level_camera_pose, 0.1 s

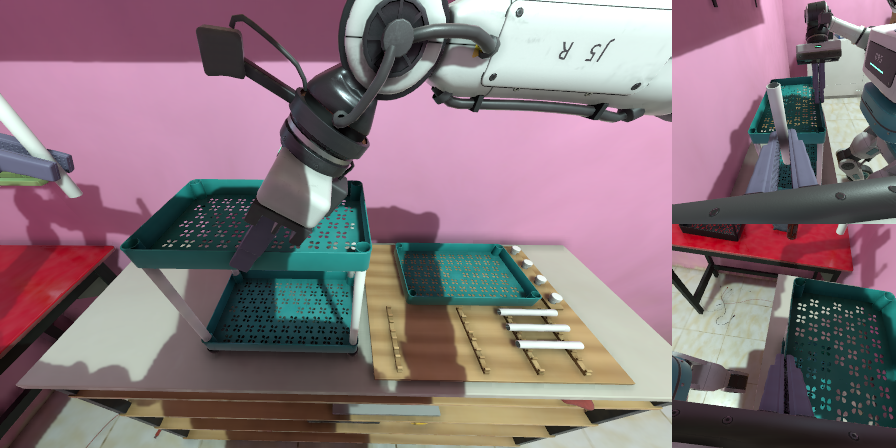R -115 212 191, -57 82 1, 2 0 100, 2. L -362 124 267, 90 42 14, 16 0 -99, 13. Base. Head 0 40. Camera 518, 0 64 77, 100 0 0
R471553298443582501502500600002 L410531317590542514516500401013 B500500500 E500500

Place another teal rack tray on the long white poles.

R471554298443582501502500600000 L410531317590542514516500401000
